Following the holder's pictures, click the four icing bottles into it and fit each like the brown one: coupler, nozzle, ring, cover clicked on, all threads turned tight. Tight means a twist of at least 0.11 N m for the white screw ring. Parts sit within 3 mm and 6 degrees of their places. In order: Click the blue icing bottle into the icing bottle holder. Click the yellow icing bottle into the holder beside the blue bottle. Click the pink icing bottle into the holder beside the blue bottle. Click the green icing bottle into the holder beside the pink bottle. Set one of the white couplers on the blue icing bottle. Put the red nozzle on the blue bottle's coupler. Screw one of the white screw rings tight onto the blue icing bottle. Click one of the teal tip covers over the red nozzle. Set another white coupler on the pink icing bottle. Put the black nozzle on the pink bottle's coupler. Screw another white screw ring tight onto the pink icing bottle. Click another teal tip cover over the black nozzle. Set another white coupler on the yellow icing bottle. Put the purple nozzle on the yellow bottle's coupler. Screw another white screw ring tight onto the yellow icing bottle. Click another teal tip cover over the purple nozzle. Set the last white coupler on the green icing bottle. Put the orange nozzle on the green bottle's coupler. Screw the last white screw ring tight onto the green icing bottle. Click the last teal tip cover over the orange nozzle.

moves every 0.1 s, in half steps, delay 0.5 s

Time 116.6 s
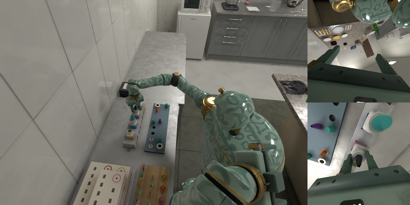C545 R471731463499600499406499465038e538683487 L575609293580548535496446584110e523653286

R503512500499606499500
R500512500499606499500
R501512499499606499500
R503512500499608499500
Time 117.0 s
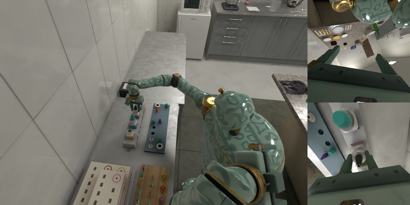C545 R470731463499600499409499541038e538685487 L575609293580548535496446584110e523653286

R503512500499608499500
R503512500499606499500
R503512500499606499500
R501512499499606499500
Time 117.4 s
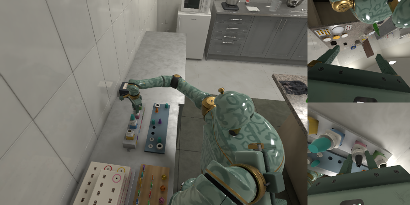C545 R470732463499600499456500590038e538687486 L575609293580548535496446584110e523653286

R501512499499606499500
R503512497499606499500
R503512497499606499500
R501512499499606499500
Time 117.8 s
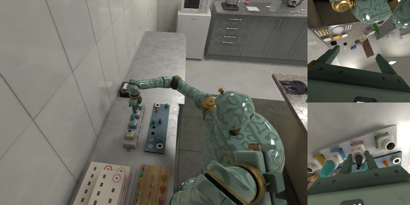C545 R470732464498600500542501591038e538689486 L575609293580548535496446584110e523653286

R501512499497608500500
R501512499497608500500e501512499
R501512499499606499500e500500500
R500512497499606499500
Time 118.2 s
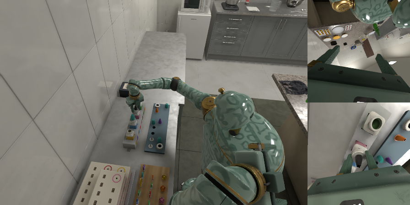C545 R471732464499600500594501535038e538692486 L575609293580548535496446584110e523653286

R500512497499606499500e503506500
R501512499499598501500e504508501
R501512499499572501500
R501510499499544499500
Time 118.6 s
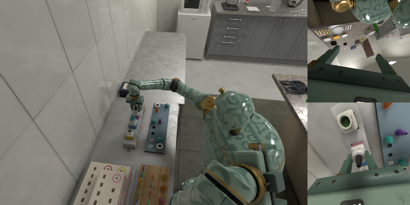C545 R471732464499600500590501457038e538693485 L575609293580548535496446584110e523653286

R499510499499522499500
hold
hold
hold
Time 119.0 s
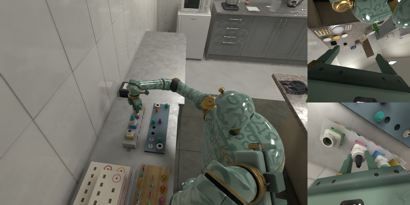C545 R471732464498600500548501412038e538693485 L575609293580548535496446584110e523653286

R501510499500500500513
R501510499500492500500
R499504499500456500500
R500498500500418500500
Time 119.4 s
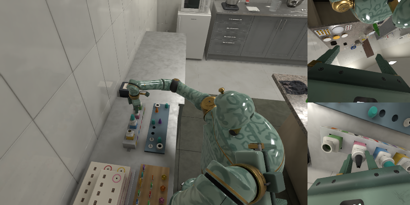C545 R471732464499600500535500406038e538694485 L575609293580548535496446584110e523653286

R503496500500400500500
R501496501500396500500
R500498500500394500500
R500498500500394500500
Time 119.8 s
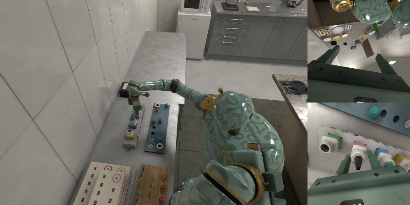C545 R470733463499600500547500412051e538694485 L574609293580548535496446584110e523653286

R501498499500394500500
R501498501499394501500
R501498501500392500500
R501496499500392500500
